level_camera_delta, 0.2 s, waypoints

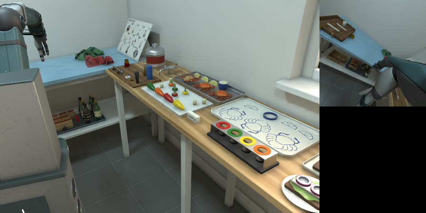R -624 363 1309, 1 100 0, -25 0 97, 96, tips 15 -12 123, 24 105 124, 6 106 125. Base. Camera 605, -2 46 89, 100 4 0

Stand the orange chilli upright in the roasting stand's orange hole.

R501500501500500500500i499500500 B551497431
